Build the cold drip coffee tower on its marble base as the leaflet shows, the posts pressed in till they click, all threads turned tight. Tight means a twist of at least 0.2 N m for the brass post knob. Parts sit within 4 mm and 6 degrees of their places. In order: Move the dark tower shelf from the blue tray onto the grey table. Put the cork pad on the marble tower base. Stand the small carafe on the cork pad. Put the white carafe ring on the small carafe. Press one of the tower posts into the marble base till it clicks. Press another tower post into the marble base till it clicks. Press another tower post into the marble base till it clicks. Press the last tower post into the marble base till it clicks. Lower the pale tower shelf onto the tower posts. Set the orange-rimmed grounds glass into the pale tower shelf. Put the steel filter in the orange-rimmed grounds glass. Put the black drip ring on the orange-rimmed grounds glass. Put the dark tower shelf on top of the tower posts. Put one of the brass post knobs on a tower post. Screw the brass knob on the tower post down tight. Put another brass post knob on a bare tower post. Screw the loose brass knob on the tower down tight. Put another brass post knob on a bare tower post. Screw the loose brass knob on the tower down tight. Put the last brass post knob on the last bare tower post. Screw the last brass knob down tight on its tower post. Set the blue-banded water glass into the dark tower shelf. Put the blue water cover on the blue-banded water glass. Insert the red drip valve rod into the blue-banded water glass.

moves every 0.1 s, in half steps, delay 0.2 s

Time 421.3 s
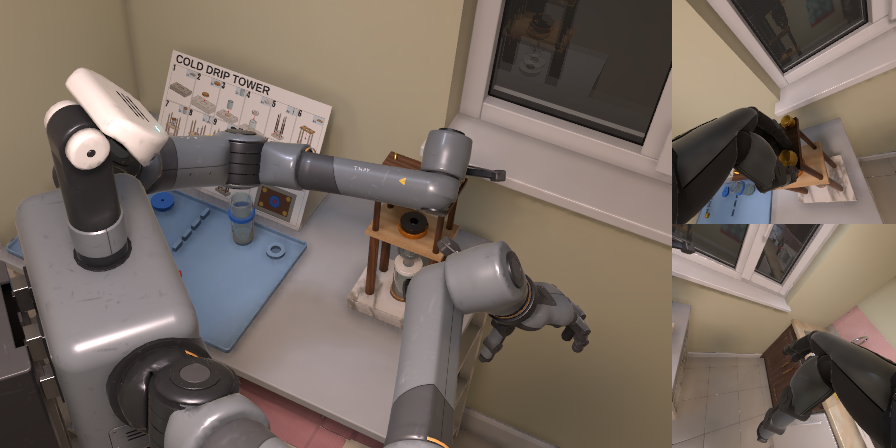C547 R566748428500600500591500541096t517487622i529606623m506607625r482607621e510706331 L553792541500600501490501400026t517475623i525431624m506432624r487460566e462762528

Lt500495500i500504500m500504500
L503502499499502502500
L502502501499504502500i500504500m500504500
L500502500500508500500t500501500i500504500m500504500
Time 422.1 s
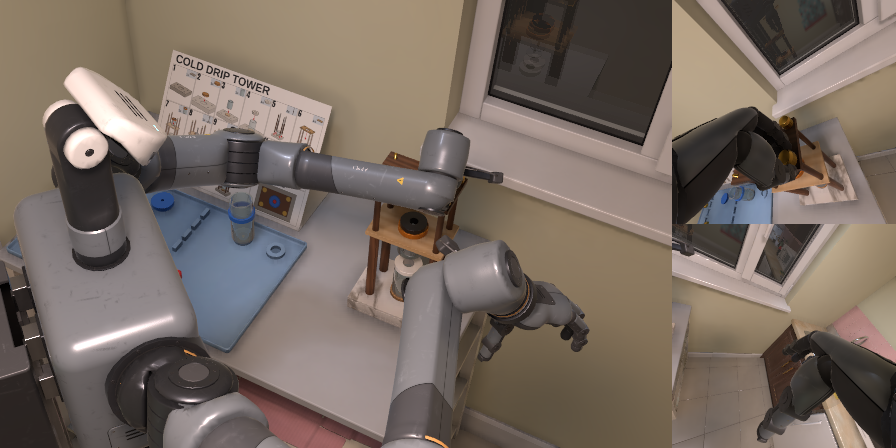C547 R566748428500600500591500541096t517487622i529606623m506607625r482607621e510706331 L554792541499600501481500402020t517473624i525435625m506438625r487460567e460762530

L497498501500590500500t501493498m500503499
L497498503500596500500t500493498i500504498r500500497
L497498503498598499500t500493498i500505499m500504499r500500497
L499498502498598499500t499491498r500500497
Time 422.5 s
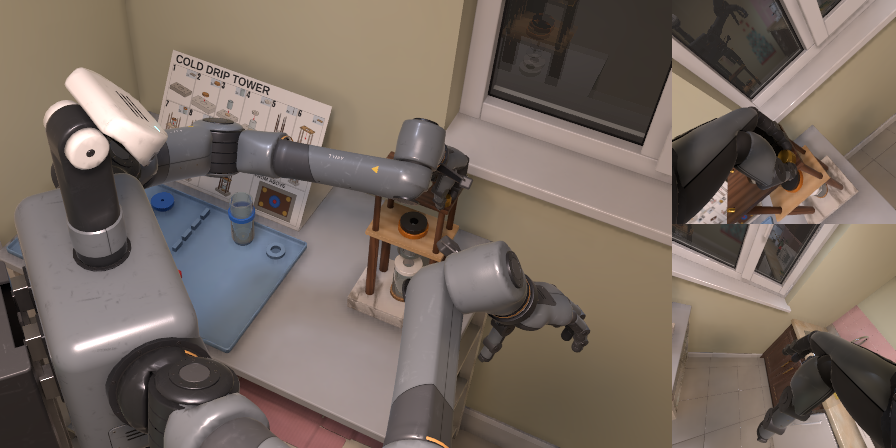C547 R566748428500600501591500541096t517487622i529606623m506607625r482607621e510706331 L554793541498600501431500427017t518470623i525436625m506437624r487460564e448762539

L499498502498600499500t499490497i500506498m500505498r500500497
L499498502498598499500r500500497
L499498502500598500500
L499498502500598500500r500499498
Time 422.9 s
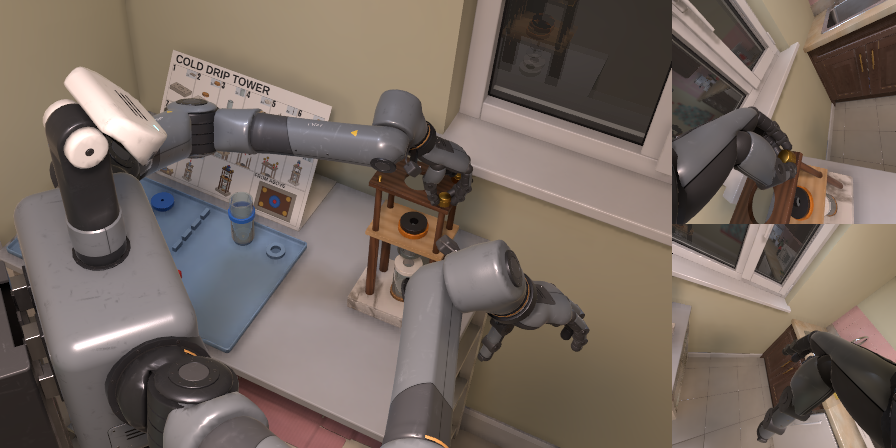C547 R566748428500600500591500541096t517487622i529606623m506607625r482607621e510706331 L553793541498600501400498502016t517469623i525436624m506437624r487460560e441756545

L501498503498598499500
L501498503498600499500
L501498503497600501500t499491498r500499499
L504498502499598502500
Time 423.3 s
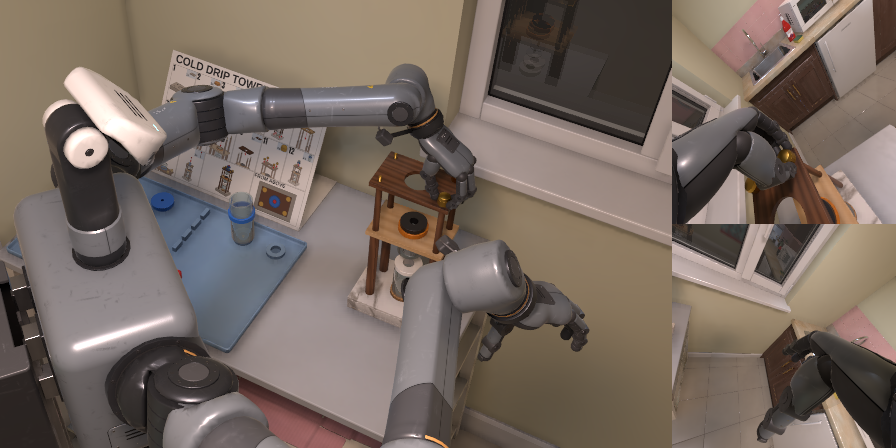C547 R566748428500600500591500541096t517487622i529606623m506607625r482607621e510706331 L553793541500600502428498569016t517469623i525436624m506437624r487459558e452750542

L503496499500580500500
L501496498500542500500r500499499
L501496498499512502500
hold
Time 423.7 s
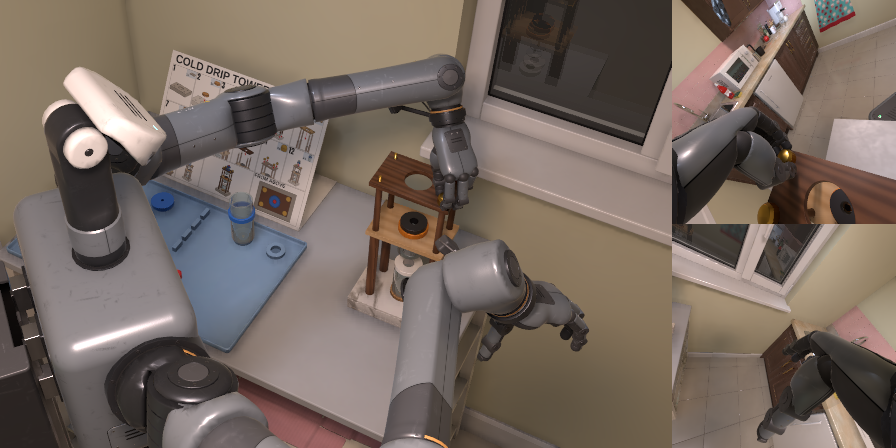C547 R566748428500600500591500541096t517487622i529606623m506607625r482607621e510706331 L553793541501600501474499597016t517470623i525436624m506438624r487458557e470741531

hold
hold
L501496498500494500500t500495498i500503499m500502499
L501496498500484500500t500499500i500501500m500501500
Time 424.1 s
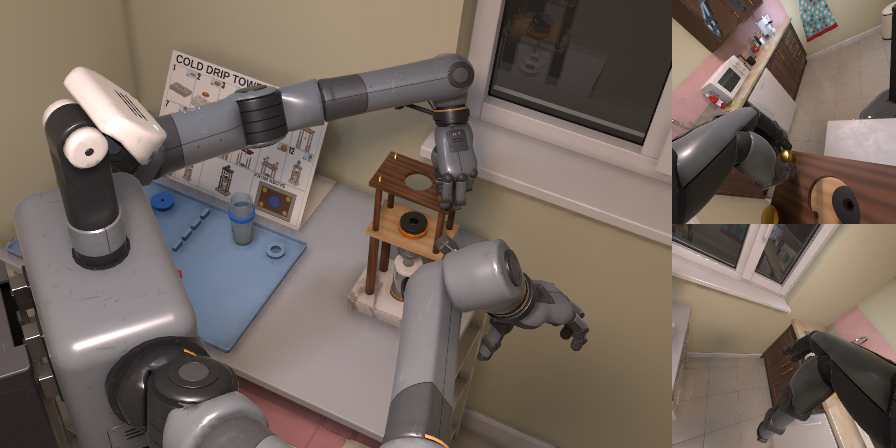C547 R566748428500600500591500541096t517487622i529606623m506607625r482607621e510706331 L553793541500600501475499597016t517469623i525436624m506437624r486457557e471741530

L500496500500458500500t500501500i500499500m500499500
L500496500500434500500t500501500i500498500m500498500
L497498501498418499500t500501500i500497500m500497500
L496498498498406499500t500501500i500497500m500497500
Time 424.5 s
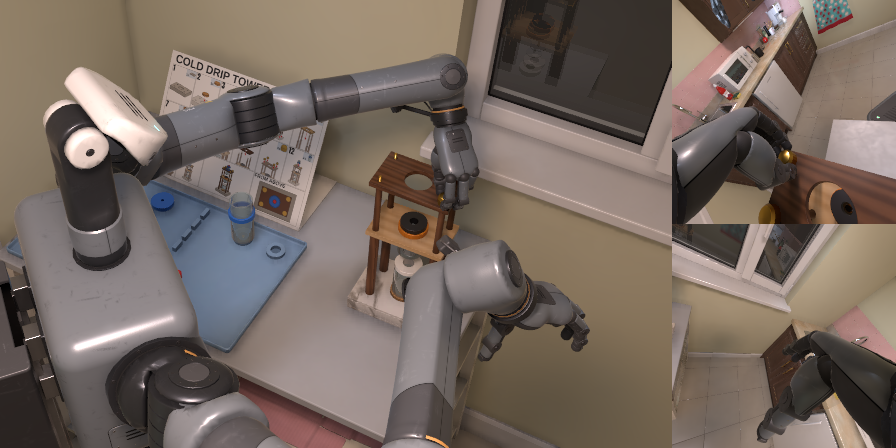C547 R566748428500600500591500541096t517487622i529606623m506607625r482607621e510706331 L554792541499600502447498585020t517472624i525435624m506437624r486457557e460747538

L496500498500400500500t500501500
L499502497501400498500t500502500m500498500r500500501
L499502497499400497500m500498500r500501505
L501502498499398497500r500503506
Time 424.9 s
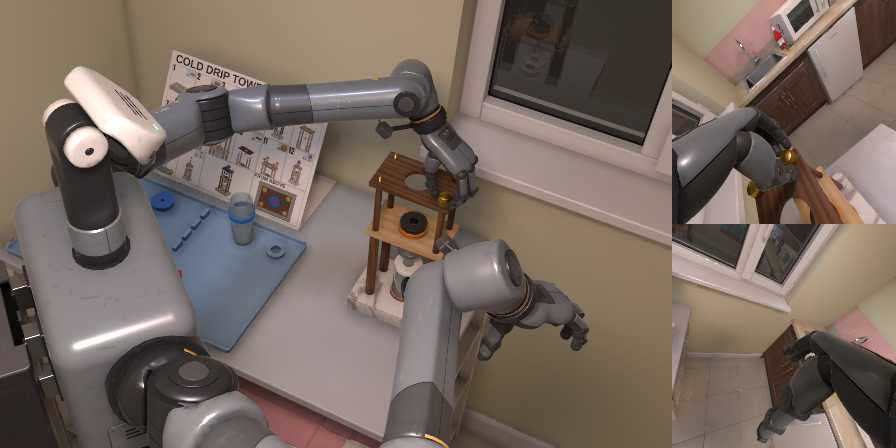C547 R566748428500600500591500541096t517487622i529606623m506607625r482607621e510706331 L553792541499600501404499528024t517473624i525432624m506434624r486457557e443754545

L501502498500396500500t500501500r500502507
L503502499500396500500r500501505
L502502501502396501500m500499501r500500504
L502502501502394501500e562516458
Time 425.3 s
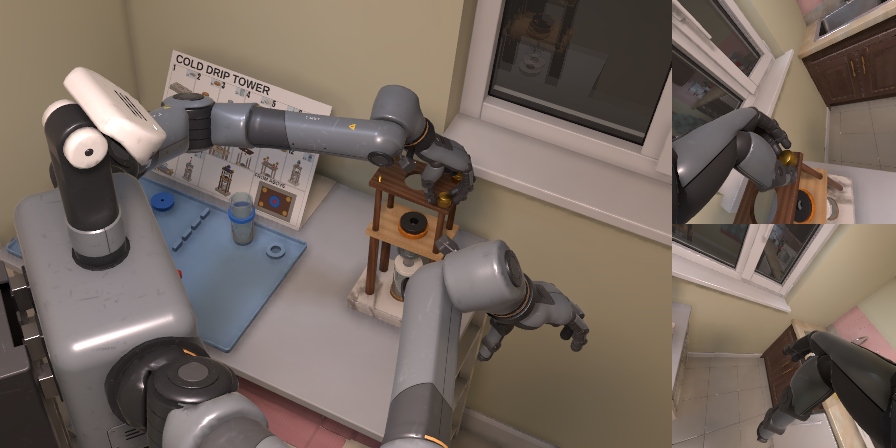C547 R566748428500600500591500541096t517487622i529606623m506607625r482607621e510706331 L553792541500600500407500463026t517475624i525432624m506432624r487460563e443759543

L500502500502396501500
L500502500501396503500
L500502500501412503500
L501500498503452503500
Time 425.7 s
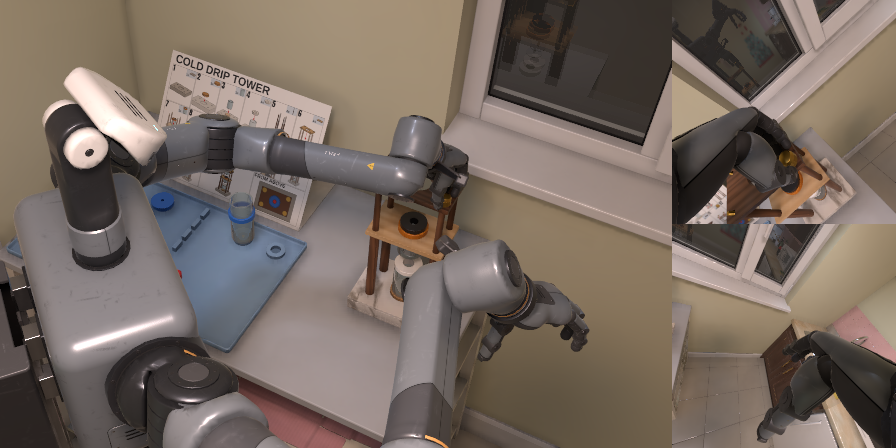C547 R566748428500600500591500541096t517487622i529606623m506607625r482607621e510706331 L554792541501600500460500408027t516475624i525432624m506431625r487460566e457762532

L498500499
hold
hold
hold
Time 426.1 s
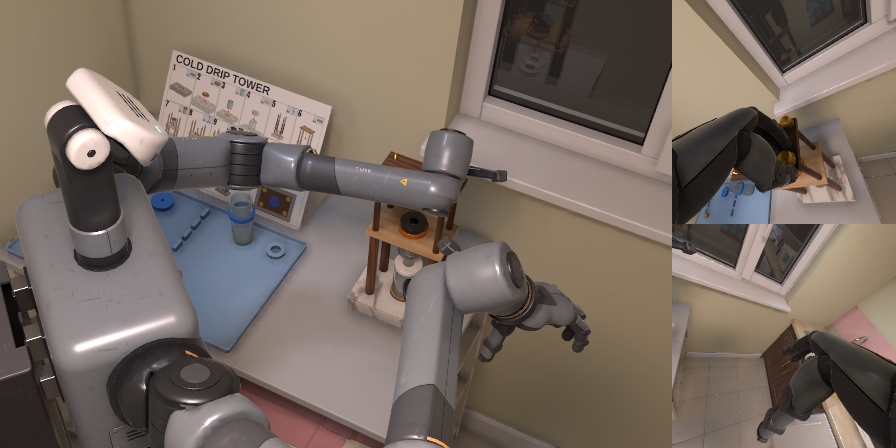C547 R566748428500600500591500541096t517487622i529606623m506607625r482607621e510706331 L554792540500600501490501400027t516475624i525432624m506431625r487460566e463762527

Lt500498500i500500501m500503500
L500502500t500495500i500503501m500506500
L498504499499502502500t500495500i500504500
L497502501497506501500t500495500i499506500m500506500
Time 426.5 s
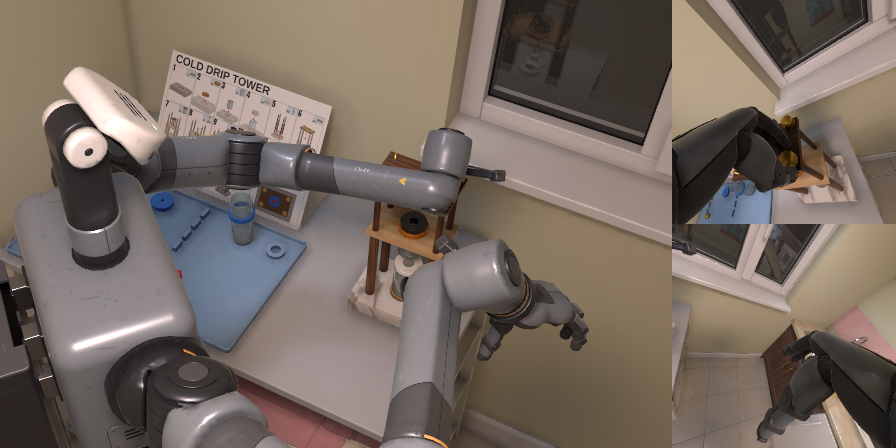C547 R566748428500600500591500541096t517487622i529606623m506607625r482607621e510706331 L554792541500600501490501400025t517474624i525431625m506432625r487460566e463762528

L497500501498510499500t500501500i499506500
L497500501500518500500t500497499i500501500m500502499
L497500501500530500500t501492498i500502499m500503498r500500499
L500500500500556500500t501487497i500504498m500504498r500500497
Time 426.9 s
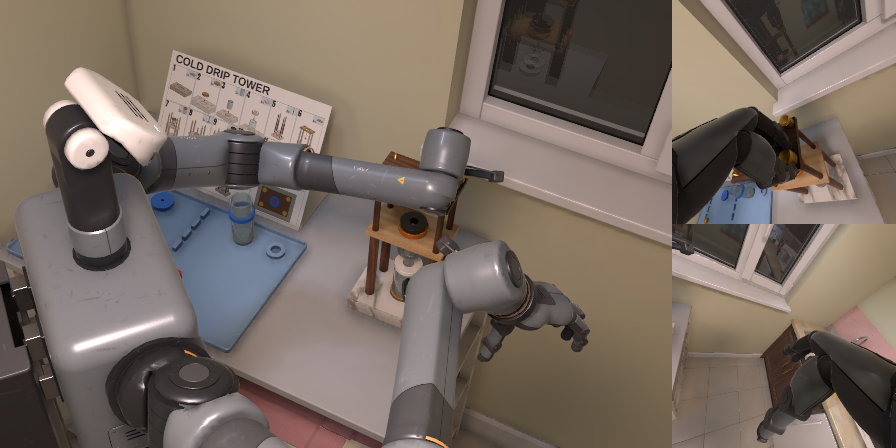C547 R566748428500600500591500541096t517487622i529606623m506607625r482607621e510706331 L553793541499600500482500402019t517472624i525436625m506438625r487460566e461762529

L500500500500582500500t501487497i500505498m500504498
L497500501498596499500i499507498m500505498r500500497
L499498502498598499500t501488497r500500497
L499498502498598499500
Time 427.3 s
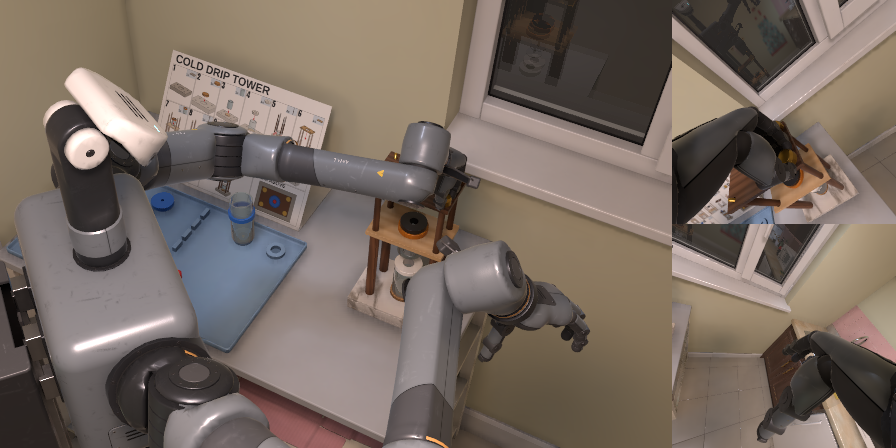C547 R566748428500600501591500541096t517487622i529606623m506607625r482607621e510706331 L553793541499600501440500420016t517469623i525435625m506438624r487460564e449763538

L500500500501598498500r500500497
L498498499501600498500
L498498499498598499500r500500497
L500500500497598501500
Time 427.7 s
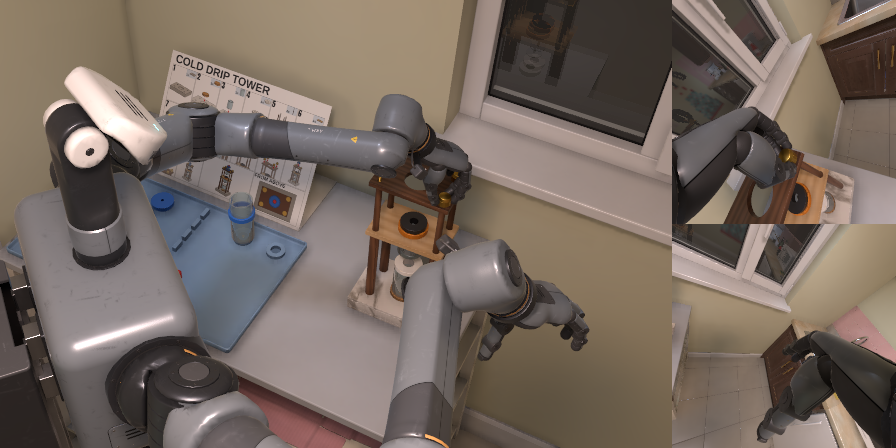C547 R566748428500600500591500541096t517487622i529606623m506607625r482607621e510706331 L553793541499600502402499482015t517469623i525435625m506438624r487460560e441758544

L500500500497600501500
L500498500498600499500t500490497r500499499
L500498500498598499500
L501500498500598500500
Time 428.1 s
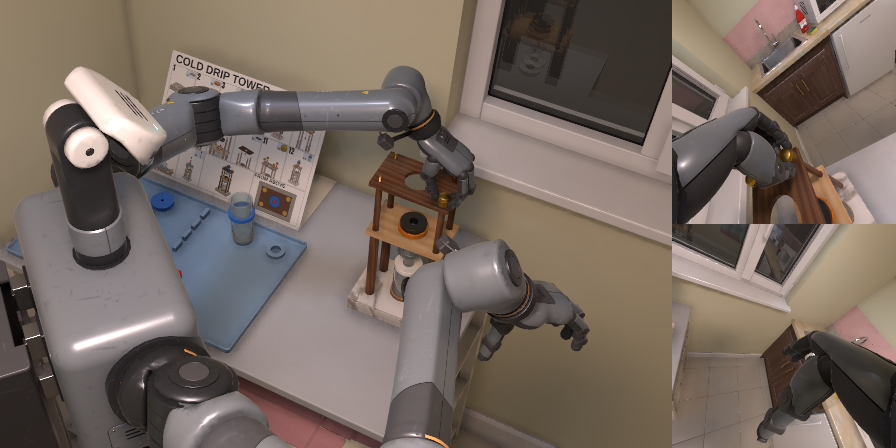C547 R566748428500600500591500541096t517487622i529606623m506607625r482607621e510706331 L553793542500600501421499561016t517469623i525435625m506438625r487460558e449752543

L501500498500596500500r500499499
L499498497500566500500
L497498497502526501500
L496498498502506501500
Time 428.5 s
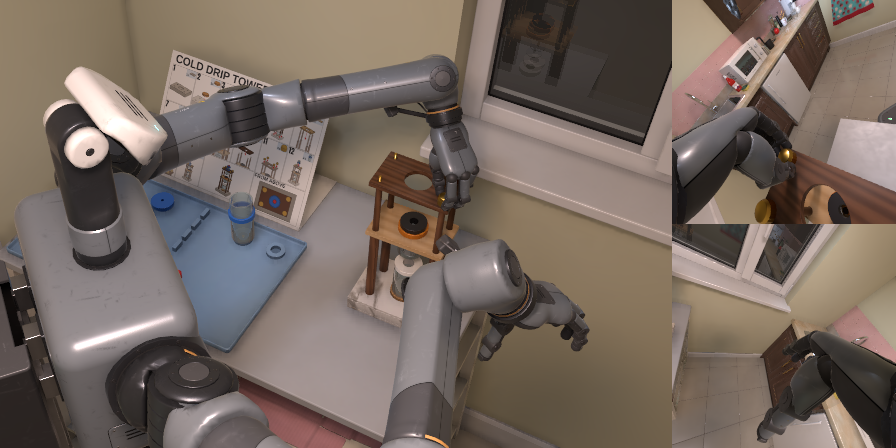C547 R566748428500600500591500541096t517487622i529606623m506607625r482607621e510706331 L554793541501600500469500595016t516470623i525436625m506438624r487458557e469742531

hold
Lt502488497m500504499r500499500
L498498499t502489498i500505499m500504499
L498498499502494501500t501496499i500502499m500502499
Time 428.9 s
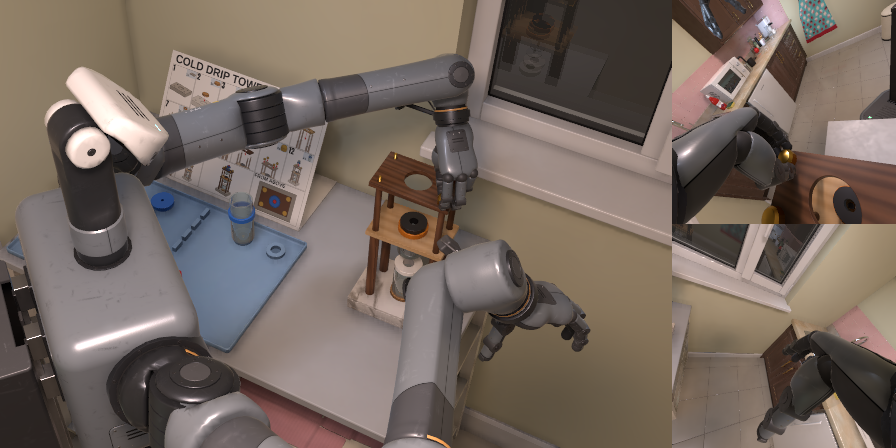C547 R566748428500600500591500541096t517487622i529606623m506607625r482607621e510706331 L553793541501600500475500597016t515470623i525436625m506438625r487458557e471741530

L497498501502486501500t500501500i500499500m500500499r500501500
L497498503502464501500m500499500
L497498503502436501500t500501500i500498500m500498500
L495498502501418498500t500502500i500497500m500498500
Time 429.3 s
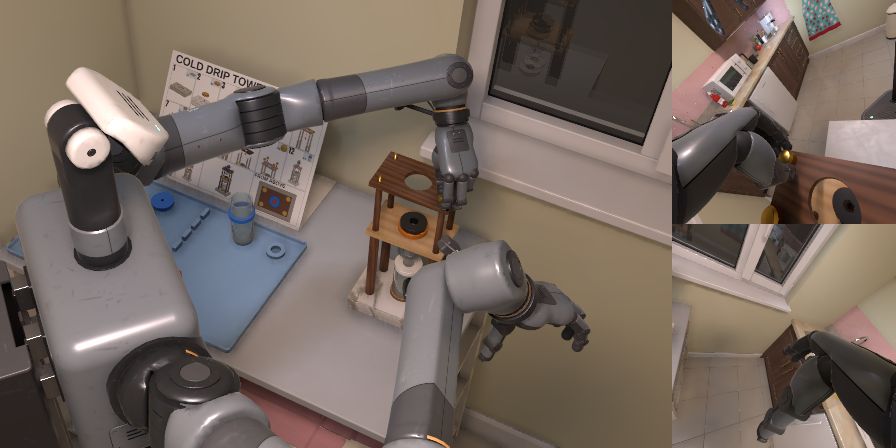C547 R566748428500600500591500541096t517487622i529606623m506607625r482607621e510706331 L554793541500600501468499595018t515472624i525435625m506438625r487458557e466744534

L496498500501406498500t500504500i500496500m500496500
L497498501501398498500t500503500i500496500m500497499
L498500499499398497500m500498499
L500500496500400496500
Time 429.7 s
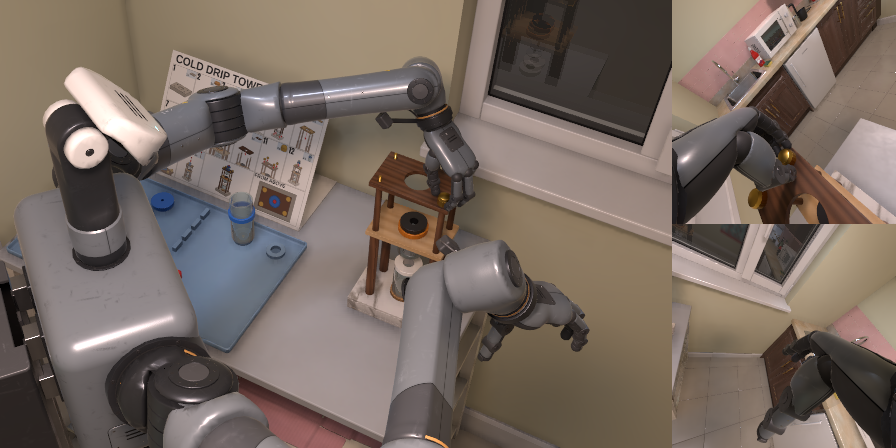C547 R566748428500600500591500541096t517487622i529606623m506607625r482607621e510706331 L553793542498600502418497558025t515474624i525431625m506433625r487458557e447752544

L502500496502398496500
L503498497502396496500i500501500m500501500
L502498496502394496500m500500501r500500501
L502500496502396496500t501500500m500499501r500501505
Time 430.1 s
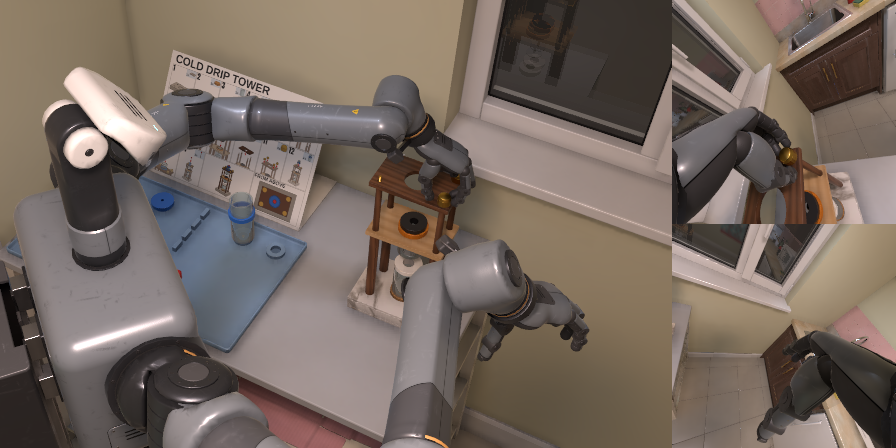C547 R566748428500600500591500541096t517487622i529606623m506607625r482607621e510706331 L553793541498600501401498485027t515475624i526430625m506432624r487458557e441758544

L503498499502396496500i500501500m500499500r500501507
L503498499501396498500r500502506e569510453
L503498497503396499500t501500500r500500505
L503498497503406499500
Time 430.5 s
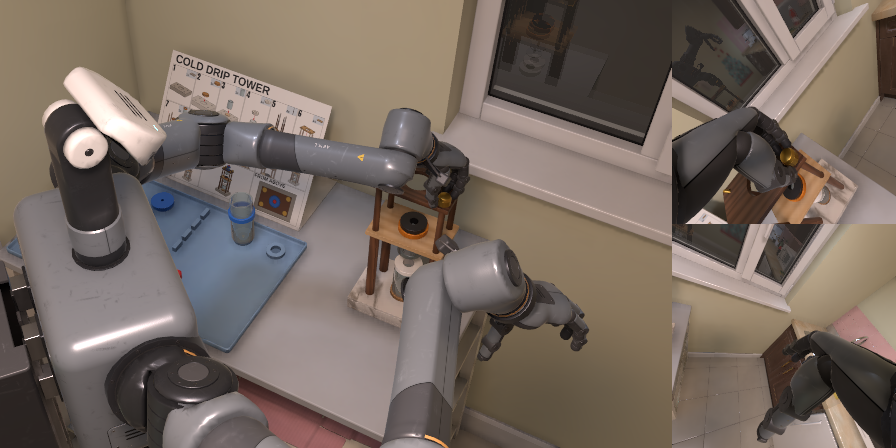C547 R566748428500600500591500541096t517487622i529606623m506607625r482607621e510706331 L553793541499600500440500420027t516475624i526431625m506432625r487459562e452762536

L502498496503444499500r500500502
hold
L497500501502496501500r500500501
hold
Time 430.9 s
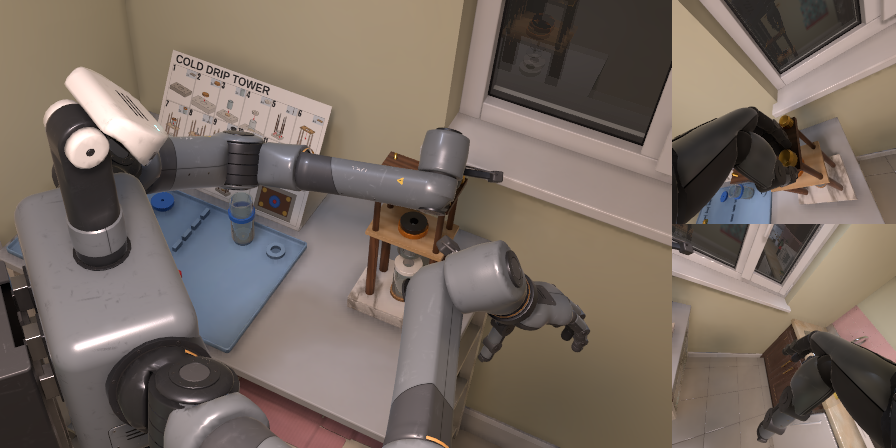C547 R566748428500600500591500541096t517487622i529606623m506607625r482607621e510706331 L554793541500600501490501401027t517475624i525431625m506432624r487460566e462762527

hold
Lt500496500i500504500m500503500
L503498499498502499500t500494500i500505500m500504500
L503498499498506499500i500505500m500504500
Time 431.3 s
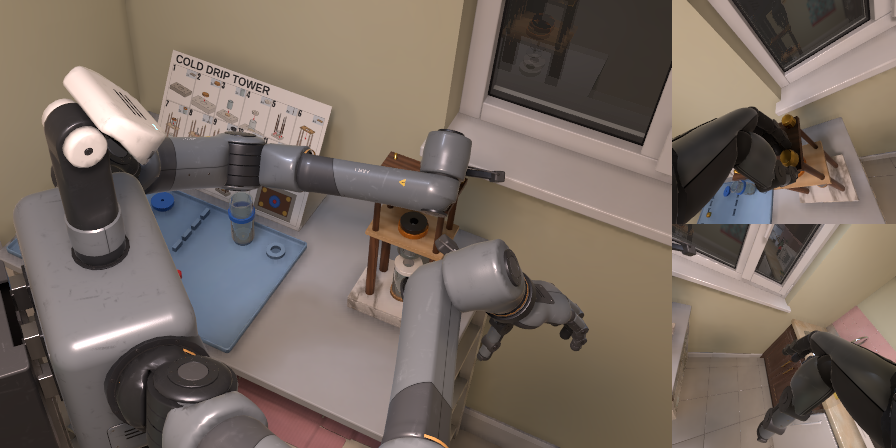C547 R566748428500600500591500541096t517487622i529606623m506607625r482607621e510706331 L553793541499600501491501400027t517475624i525431625m506432624r487460567e463762527

L500500500501508498500t500498500i499505500m500504500
L497500501501510498500t501500500i500501500m500504501
L497500501500522500500m500505500
L500500500500538500500m500505500
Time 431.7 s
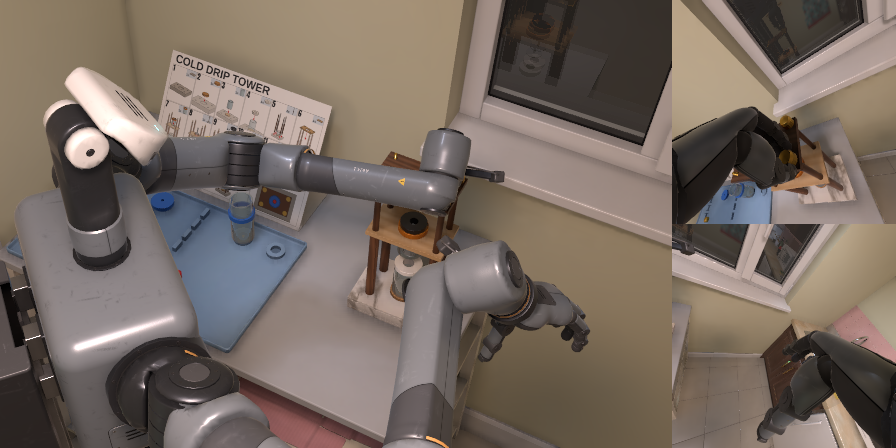C547 R566748428500600500591500541096t517487622i529606623m506607625r482607621e510706331 L554792541500600501486501401019t516472624i525436625m506436624r487460567e461763528

L500500500500564500500t500495499i500505499m500501499
L498500499500586500500t500490498i499506499m500502499r500500498
L498500499500596500500m500502498r500500497
L497500501500598500500t500490497i500506498m500504498
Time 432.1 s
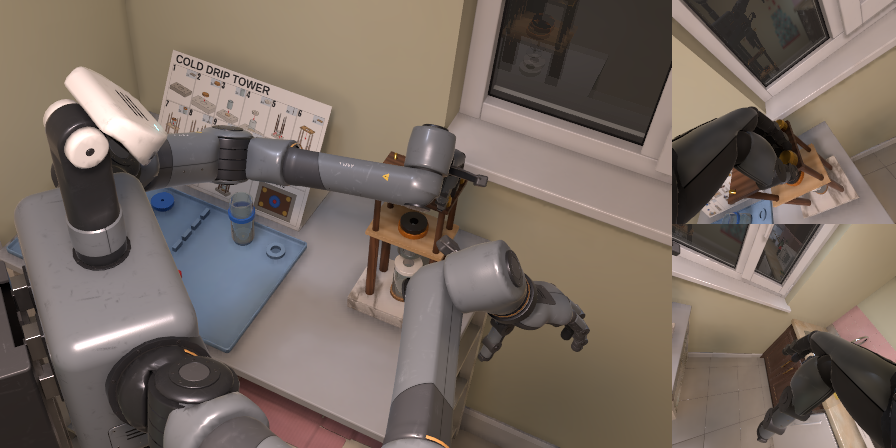C547 R566748428500600501591500541096t517487622i529606623m506607625r482607621e510706331 L553793541500600501450501413018t517472624i525436625m506439625r487460567e451763536

L498500499499598502500t500490497i499507498r500500497
L500500500499598502500t500489497m500505498r500500497
L500500500497598501500t500488497i499509498m500506498
L497498501498598499500i499508498r500500497
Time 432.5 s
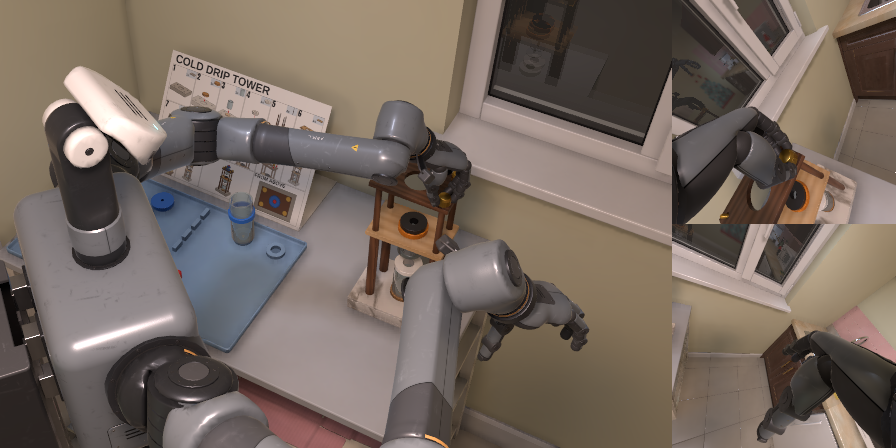C547 R566748428500600500591500541096t517487622i529606623m506607625r482607621e510706331 L553793541499600502405500470016t517470624i525436625m506438625r487460563e441759543

L499498502500596500500
L500500500499598502500r500499497
L500500500499598502500
L500498500499600502500
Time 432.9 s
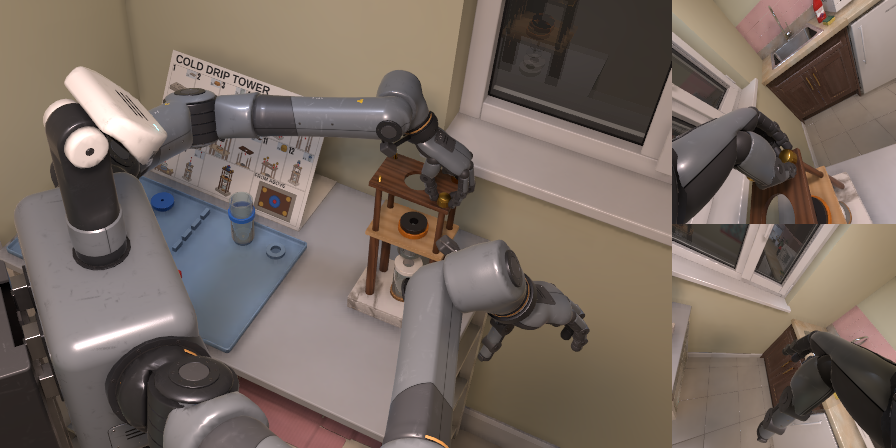C547 R566748428500600500591500541096t517487622i529606623m506607625r482607621e510706331 L553793541500600503409499541016t517470624i525436625m506438625r487459560e446753544

L500500500500600500500r500499498
L500500500500590500500
L499498497500554500500
hold
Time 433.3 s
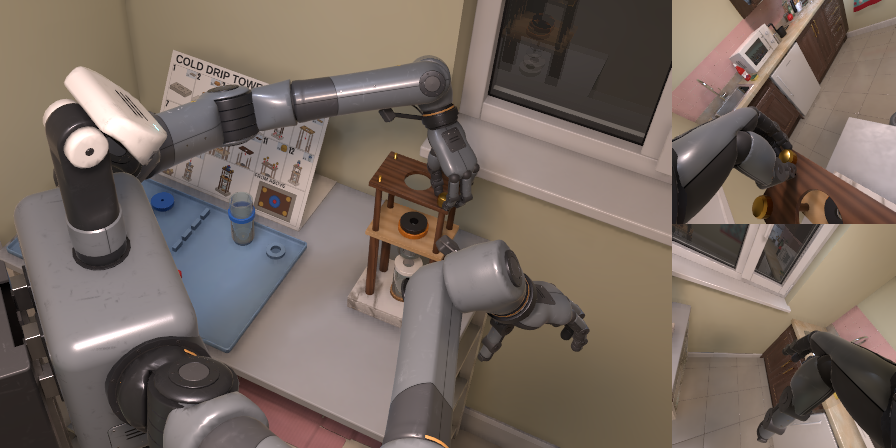C547 R566748428500600500591500541096t517487622i529606623m506607625r482607621e510706331 L554793541501600501460499592016t516470624i525436625m506438625r487458557e467743534

hold
hold
Lt501491498i500505499m500503499
Lt501498500i500501500m500501500
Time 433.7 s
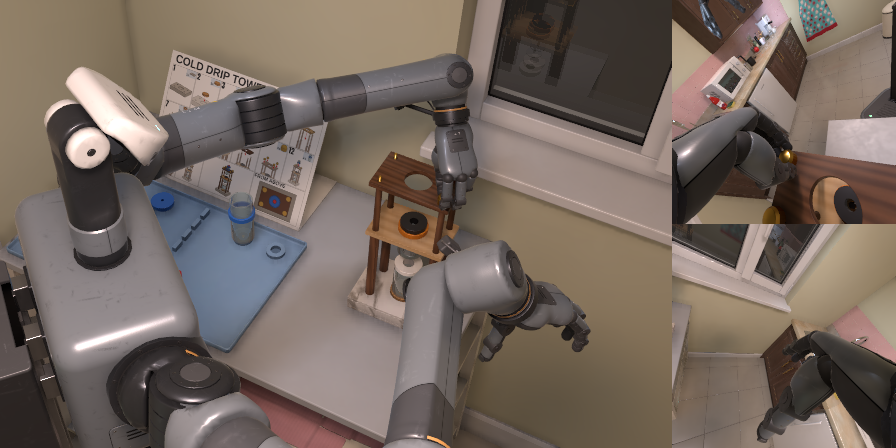C547 R566748428500600500591500541096t517487622i529606623m506607625r482607621e510706331 L554793541502600501475499597016t516471624i525437625m506439625r486458556e470741531

Lt500501500i500499500m500499500
Lt500501500i500499500m500499500
Lt500501500i500498500m500498500
Lt500502500i500497500m500497500
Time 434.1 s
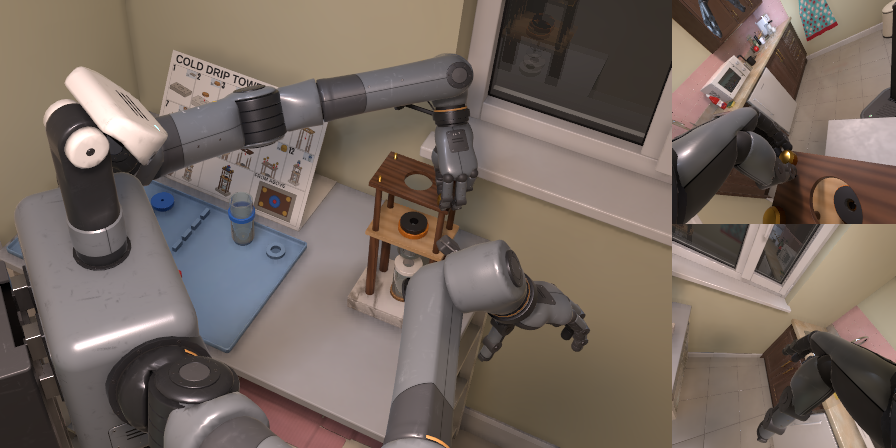C547 R566748428500600500591500541096t517487622i529606623m506607625r482607621e510706331 L554793541501600501475499597020t516473624i525435625m506437625r486458556e470741531

Lt500505499i501495499m500494499r500501502
Lt501504499m500493499r500501505
Lt501501500i500498500m500496500r500501505
Lr500501506
L499500502499498502500m500501500r500501505
